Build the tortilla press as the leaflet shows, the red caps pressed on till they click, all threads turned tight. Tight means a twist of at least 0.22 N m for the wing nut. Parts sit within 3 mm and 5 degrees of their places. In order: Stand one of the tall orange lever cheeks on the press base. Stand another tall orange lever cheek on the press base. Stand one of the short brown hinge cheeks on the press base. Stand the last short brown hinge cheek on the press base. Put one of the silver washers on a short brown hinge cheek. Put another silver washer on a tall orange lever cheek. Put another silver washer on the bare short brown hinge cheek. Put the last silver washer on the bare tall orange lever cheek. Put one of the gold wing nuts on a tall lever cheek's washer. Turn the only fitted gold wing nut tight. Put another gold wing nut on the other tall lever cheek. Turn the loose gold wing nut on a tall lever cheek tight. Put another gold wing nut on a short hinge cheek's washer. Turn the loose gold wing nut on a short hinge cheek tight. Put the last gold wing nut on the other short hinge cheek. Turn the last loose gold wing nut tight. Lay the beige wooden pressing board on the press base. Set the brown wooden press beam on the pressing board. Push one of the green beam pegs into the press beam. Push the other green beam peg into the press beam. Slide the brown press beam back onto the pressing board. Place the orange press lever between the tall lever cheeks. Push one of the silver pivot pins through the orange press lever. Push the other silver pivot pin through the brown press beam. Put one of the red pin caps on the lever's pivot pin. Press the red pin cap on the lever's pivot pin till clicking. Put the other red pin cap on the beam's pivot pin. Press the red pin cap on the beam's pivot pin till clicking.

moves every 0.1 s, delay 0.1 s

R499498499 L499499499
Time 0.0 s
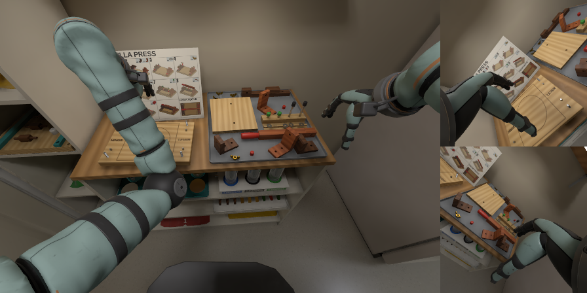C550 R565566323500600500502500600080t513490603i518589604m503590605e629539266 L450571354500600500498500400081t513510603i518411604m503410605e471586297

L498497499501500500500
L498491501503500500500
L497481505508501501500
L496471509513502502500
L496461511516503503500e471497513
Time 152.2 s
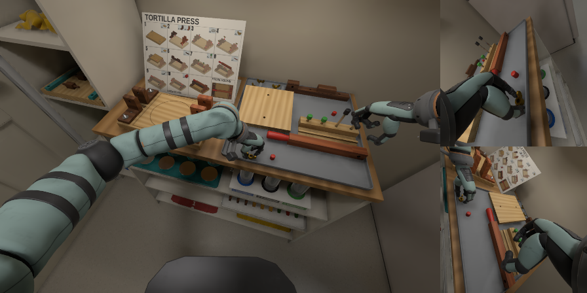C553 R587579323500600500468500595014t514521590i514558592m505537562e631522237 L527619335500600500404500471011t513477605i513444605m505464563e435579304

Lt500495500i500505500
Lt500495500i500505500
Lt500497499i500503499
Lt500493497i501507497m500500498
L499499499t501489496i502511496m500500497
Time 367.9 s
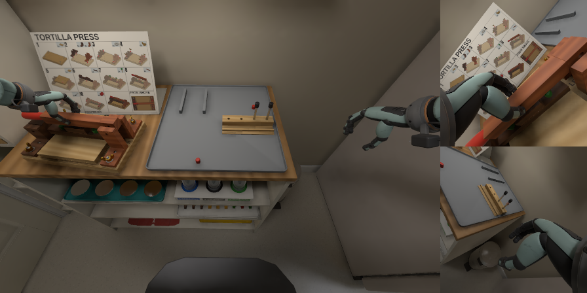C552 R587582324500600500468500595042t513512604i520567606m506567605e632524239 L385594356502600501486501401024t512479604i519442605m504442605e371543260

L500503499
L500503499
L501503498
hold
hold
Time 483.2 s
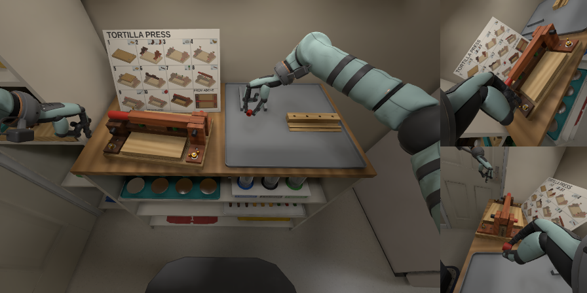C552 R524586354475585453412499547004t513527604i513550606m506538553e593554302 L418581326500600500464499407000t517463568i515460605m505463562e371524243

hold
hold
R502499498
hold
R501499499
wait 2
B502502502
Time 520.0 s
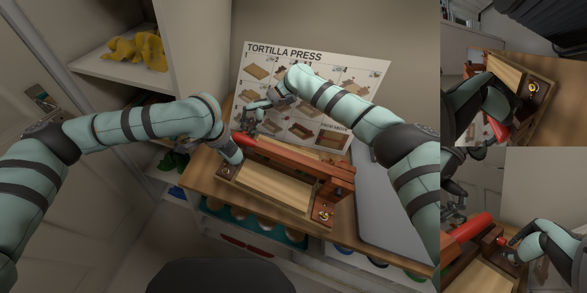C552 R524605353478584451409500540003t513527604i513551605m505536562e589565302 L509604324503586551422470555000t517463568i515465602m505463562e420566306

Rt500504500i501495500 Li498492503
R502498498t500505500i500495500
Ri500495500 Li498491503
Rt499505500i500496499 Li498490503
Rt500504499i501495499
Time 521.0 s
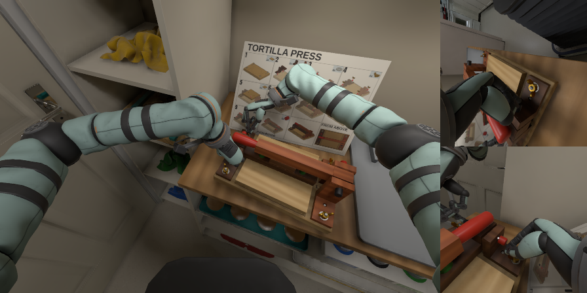C552 R525605352478584451409500540000t512533605i514541605m505536559e590565302 L509604324503586551422470555000t517463568i514457605m505463562e420566306

Rt500504499m500500501 Li499495501
Rt501507498i501497499
Rt501506498i501498499m500501500 Li499496500
Rt500504499i500499500m500501500 Li499497500
Rm500500501
Rt500505498 Li499497500
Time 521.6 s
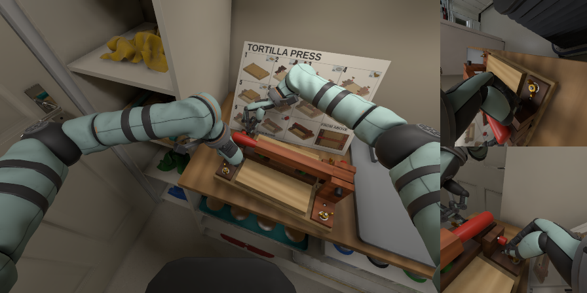C552 R525605352478584451409500540000t512534605i515542605m505537559e589565302 L509604324503586550422470555000t517463568i514457605m505463562e420566306

Rt501506498i501497499m500500499 Li499497500
Li499498500
Rm500500498
Rm500500498
hold
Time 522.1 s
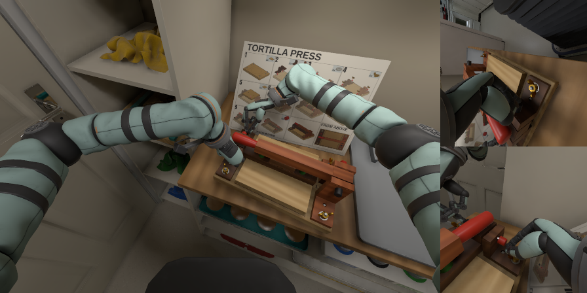C552 R525605352478584451409500540000t512535604i515544606m505537559e589565302 L509604324503586550422470555000t517463568i514458605m505463562e420566306

hold
R499499499 L499498499i499498500
R498499500t500504498 L499498498
R498498500 L499499496i500498500
R498498499 L498499496i500499500
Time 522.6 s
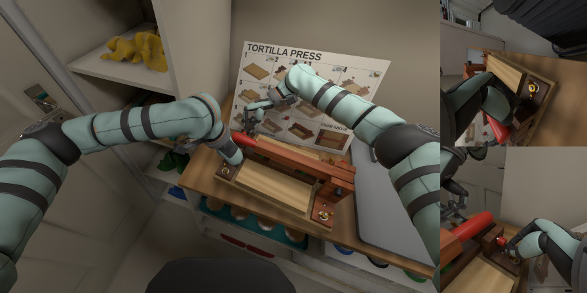C552 R525605353478584450409500540000t512535604i515544606m505537557e589565302 L509604324503586551422470555000t517463568i514460605m505463562e420566306

L498500497
L499501499
R499498498 L500500501i500499501
R499499497 L501499501
R499499496 L501499501
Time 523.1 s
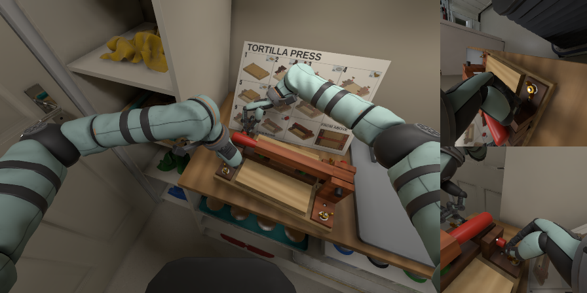C552 R524605353478584451409500540000t512535604i515543606m505537557e589565302 L508605324503586551422470555000t517463568i515461604m505463562e419567305

R498498496 L501499501
R498498496 L501498501i500501500
R498498495t501503499i501497499 L501498502i500501500
R497498494 L501498502
R497499494 L502498503i499498501
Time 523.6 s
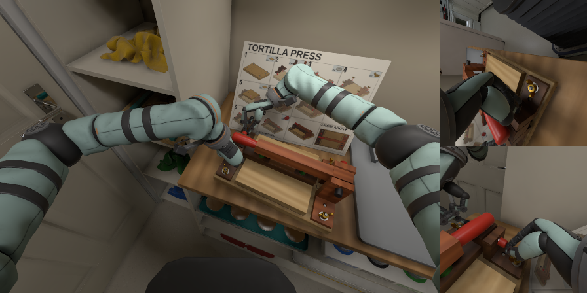C552 R524605352478584451409500541000t512535604i515544606m505537557e590565301 L509605324503586550422471555000t517463568i515461604m505463562e420567306

R497498494
R497498494
hold
hold
R498498496 L500498501
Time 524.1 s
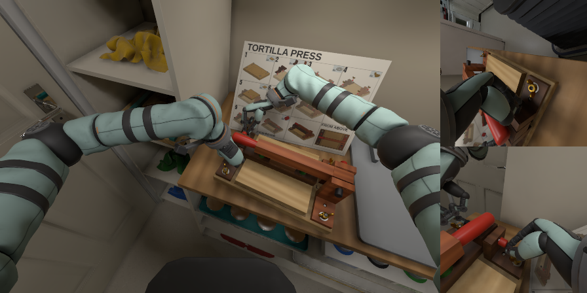C552 R524605351478585451409500541000t512535604i515544606m505537557e590565301 L509605324503587550422471555000t517463568i515462604m505463562e420566306

R499498498 L499498500i498497501
R500498501t500504499 L498499498i498497501
R501498503i500496498 L498499496i498496501
R503498504 L497499494i499499500
R503497505 L496497493i500501500
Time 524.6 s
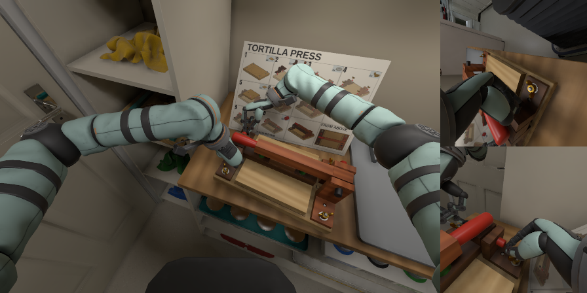C552 R524605353478584451409500541000t512535604i516544606m505537557e589565302 L508605323503586551422470555000t517463568i514459605m505463562e419567306

R504487507t501503499e491501503 L492487490500499500500
R507475505501501500500e498497502 L486477488499495500500
R513465490504506498500 L471479493495484500500
R517458473507511496500 L458484500492474499500
R518457463508513496500 L452487503491470498500e459487480
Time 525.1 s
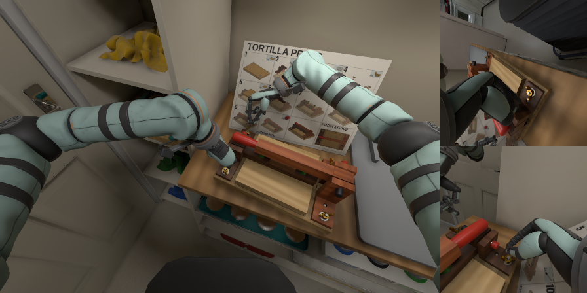C552 R528595354477586454410500544000t512535604i515544605m505537557e593562300 L500598319497588548416472546000t517463568i514460605m505463562e412560303

R518456461508514496500 L450488504491468498500
R520458461507514495500 L449488505492468497500
R523461461506514494500i501497499 L449489506492468496500
R529466462506515493500 L449489506493468495500
R536474463506515493500 L449488505494469494500
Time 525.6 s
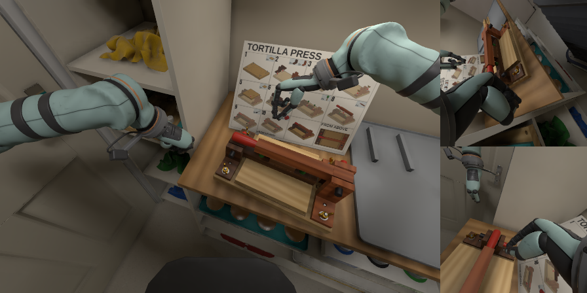C552 R539573334477594475425499566000t512535604i515544605m505537557e619546281 L472592322480595525402482493000t517463568i514460605m505463562e389551290

R544488469506515493500 L449488505495469493500
R550501477506515492500 L449489505495468493500
R552512486505514491500 L448489505496468493500
R552518495504514491500 L448489505498469492500
R551522501503514491500 L448489504499469492500
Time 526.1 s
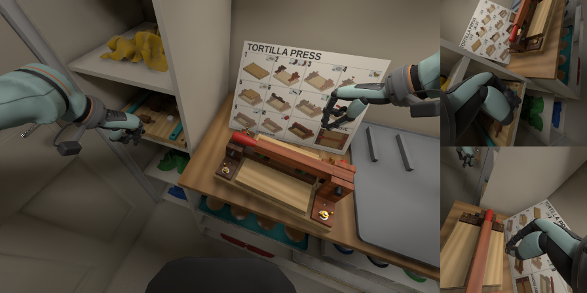C552 R564569321486599493447499585000t512535604i516544605m505537557e632530250 L443586325486599504422491438000t517463568i514460605m505463562e373539265

R547522503503513491500 L450489504500470492500
R538518503503510493500 L459491503501475493500
R527513502502507495500 L470493501501481495500
R515507501501504497500 L483496500500490498500
L495498500500497500500
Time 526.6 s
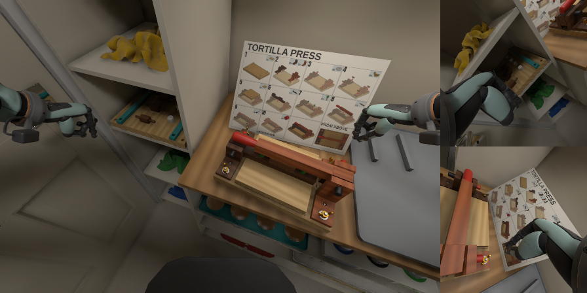C552 R587580323499600500466500594000t512535604i516544605m505537557e632523238 L420581327500600500461500408000t517463568i514460605m505463562e371525245

Rt500502499
hold
hold
hold
hold
L501499498
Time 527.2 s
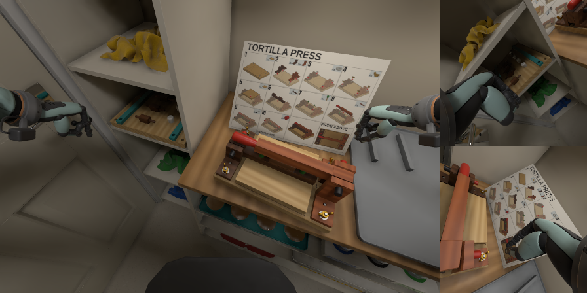C552 R588581323500600500467500595000t512535604i516544605m505537557e632523238 L418581327500600500464500407000t517463568i514460605m505463562e371524244

hold
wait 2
Rt500499500i500500501
Rt500485502i499514503m500500502
Rt500470501i499530501m500500504
Rt501468500i498532499m500500505
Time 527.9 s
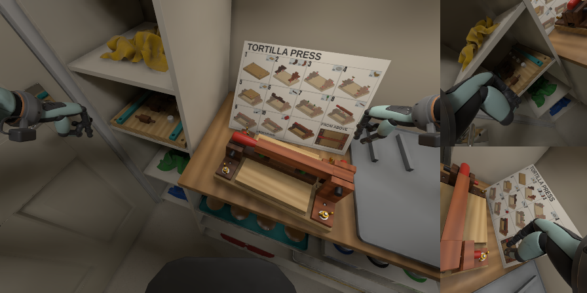C552 R588581323500600500467500595003t512528605i515551607m505537558e632523238 L419581327500600500464500407000t517463568i514460605m505463562e371524244

Rt500478499i498522498m500500503
Ri498509498
Ri499502499
Rt500499500
hold
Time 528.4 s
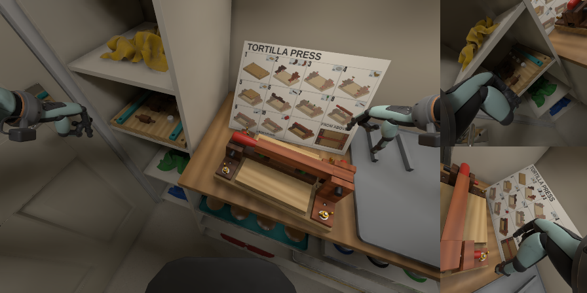C552 R588581323500600500467500595044t512501604i513578606m505537562e632523238 L419581327500600500464500407000t517463568i514460605m505463562e371524244

Rt501501500i500499500
hold
Rt500501500
Rt500501500
hold
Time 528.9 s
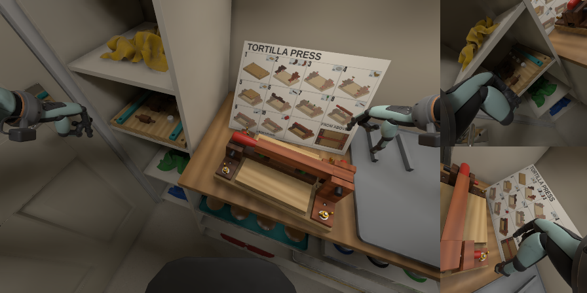C552 R588581323500600500467500595043t513501604i513577606m505537562e632523238 L419581327500600500464500407000t517463568i514460605m505463562e371524244

hold
hold
hold
hold
hold
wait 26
done
